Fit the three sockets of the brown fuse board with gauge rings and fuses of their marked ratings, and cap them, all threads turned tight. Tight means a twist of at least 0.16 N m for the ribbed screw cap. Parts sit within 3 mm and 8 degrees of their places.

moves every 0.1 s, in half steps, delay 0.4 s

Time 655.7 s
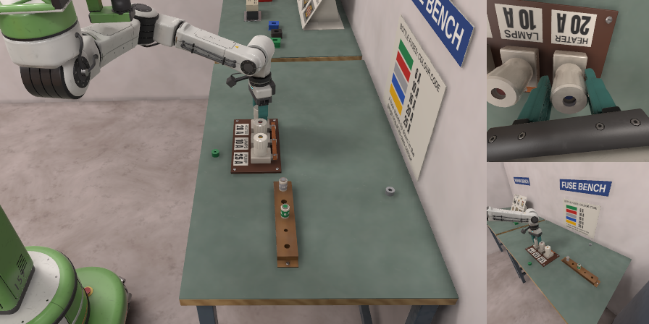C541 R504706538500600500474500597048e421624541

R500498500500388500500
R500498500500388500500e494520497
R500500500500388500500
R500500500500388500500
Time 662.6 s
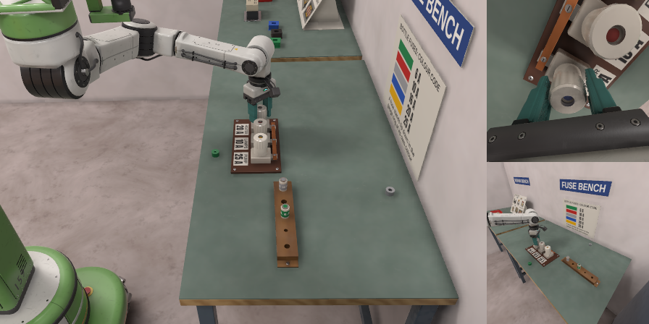C541 R504706538500600500429500429048e419634540

R500500498500388500500
R500500500500388500500
R500498500502390500500
R498500500500390500500
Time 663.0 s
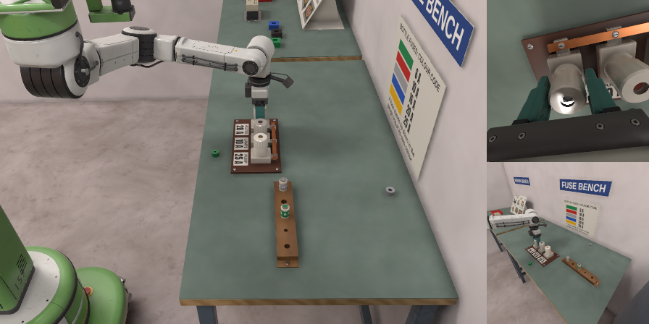C541 R504706538500600500505500400048e419639538

R500500498500388500500e499536484
R500500500500388500500
R500500500500388500500
R500498500500388500500
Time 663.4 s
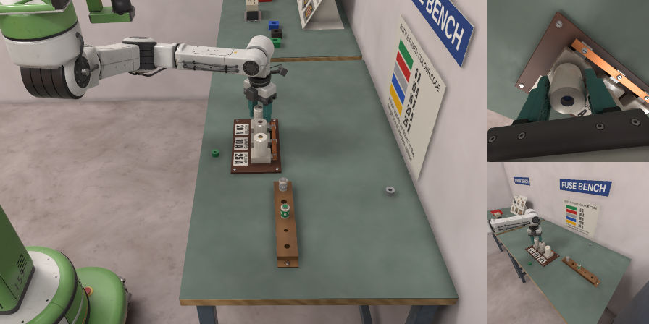C541 R504706538500600500577500437048e418645536

R500500498500394500483
R500500498502428502500
R500500500502464502500
R500498500500486500500
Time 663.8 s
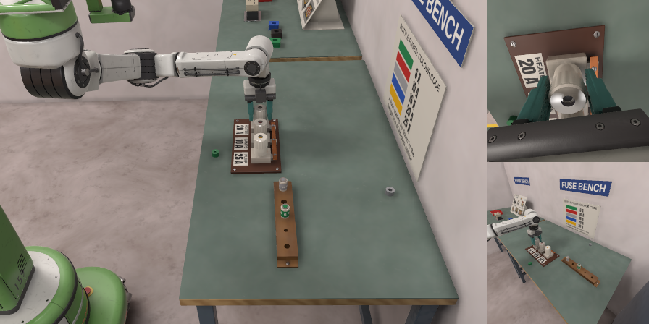C541 R504706538501600500599500515048e418652533

hold
hold
hold
hold
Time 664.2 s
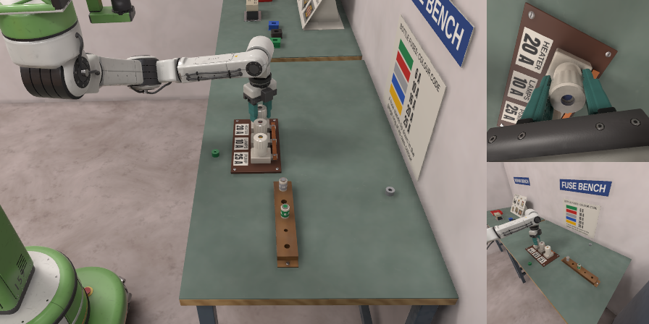C541 R505706538500600500582500557041e420656530

R498500500500546500500
R498500500500592500500
R498500500500608500500
R500500500498608500500
R500500500498610500500
R500500500500610500500
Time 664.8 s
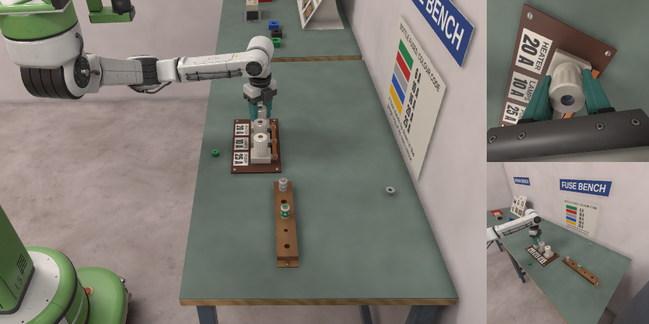C541 R505706538500600500588500547041e419655531

R500500500500610500500e501476510
R500500500500610500500
R502500500500608500500
R502500500500608500500
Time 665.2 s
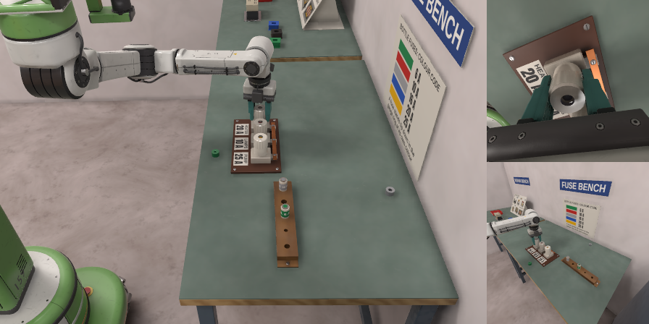C541 R504706538500600500595500468041e418648535

R502500498500610500500
R502500498500610500500
R502500498500610500500e505476506
R502500498500610500500
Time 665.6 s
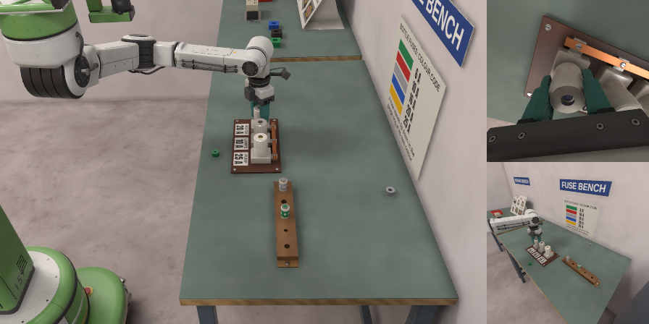C541 R504706538500600500542500409041e418643537

R502500498500610500500
R502500496500610500500e508482503
R502500496500610500500
R500500496500610500500
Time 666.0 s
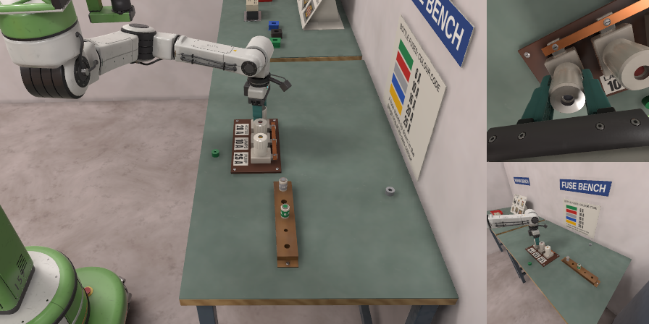C541 R504706539500600500463500407041e419636539

R500500496500610500500
R500500496500610500500e506484503
R500500496500610500500
R500500496500610500500
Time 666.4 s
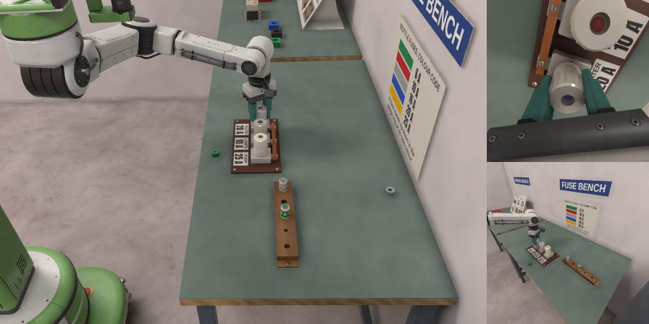C541 R504706539500600500407500463041e420632540

R498500496500610500500
R498500496500606500500e504490500
R498500496500582500500
R498500496500554500500
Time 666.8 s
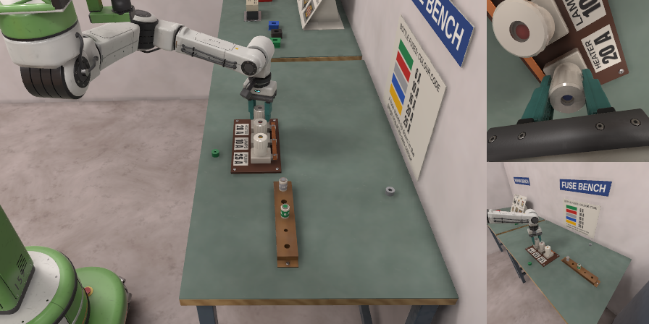C541 R504707539500600500410500543041e421628541

R498498496500528500500
hold
R498498498500504500500
hold
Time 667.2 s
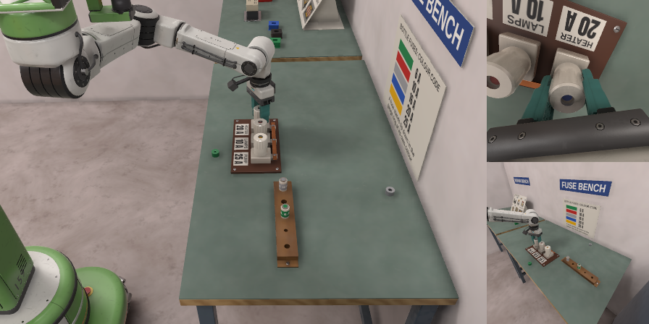C541 R505707539500600500461500592041e422625541

hold
R498498498500500500510
hold
hold
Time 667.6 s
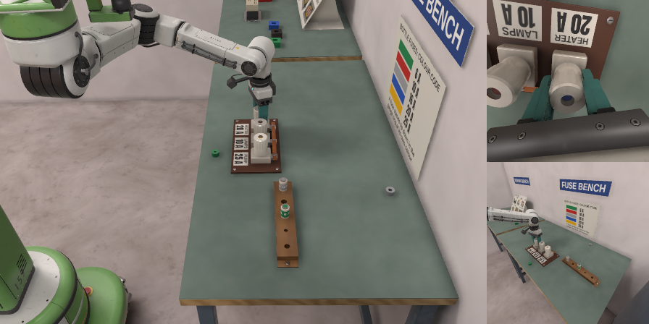C541 R505707539500600500473500596041e422624541

hold
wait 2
R500500500
hold
hold
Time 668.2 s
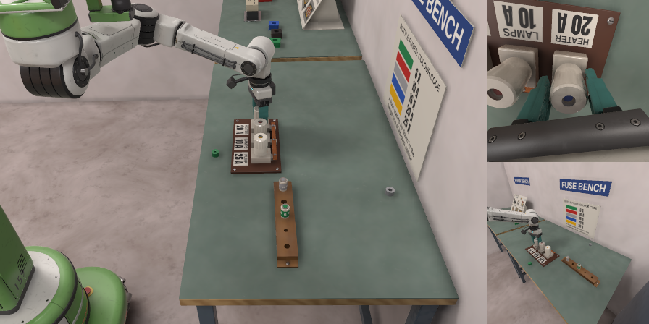C541 R504706538500600500473500596051e422624541

R500478498e494506501
R498452498e490506503
R496426498e484502505
R489412491e479496506
R466420473e459494511
R441436457e445488513
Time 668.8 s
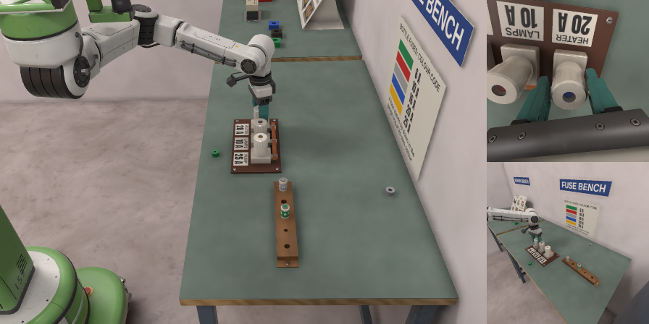C541 R504703538500600500473500596051e421625541

R430452446e439486513
R431464444e445488509
R444476455
R461484469
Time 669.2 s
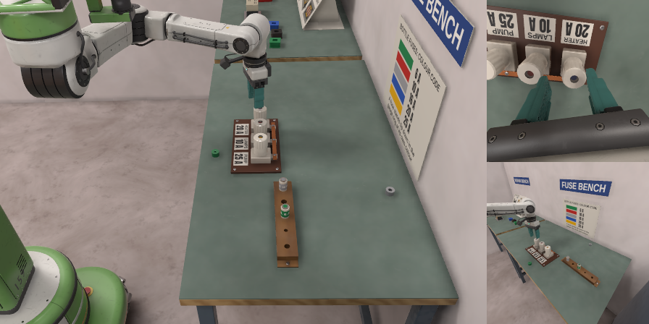C541 R499687534500600500473500596051e415624543

R479494484
hold
hold
hold
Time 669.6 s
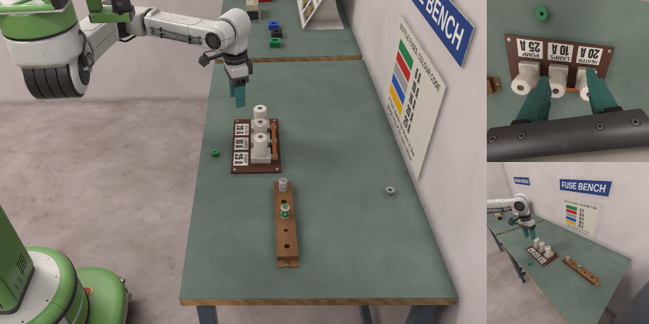C541 R486679524500600500473500596051e403622545

hold
hold
hold
hold
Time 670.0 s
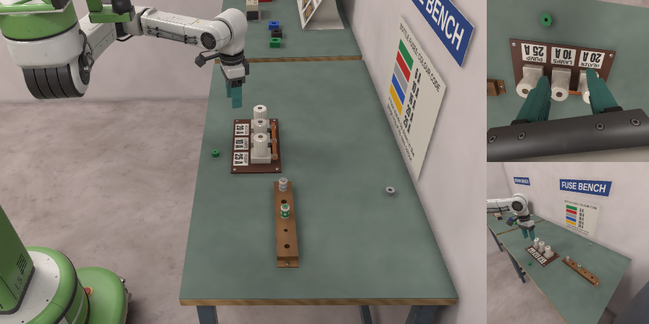C541 R485679523500600500473500596051e402621545

hold
hold
hold
hold
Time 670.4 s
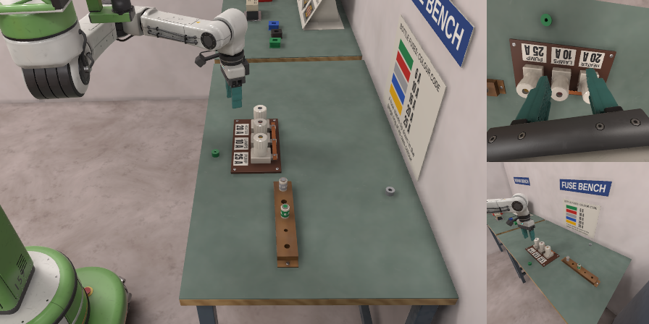C541 R485679523500600500473500596051e402621545

done
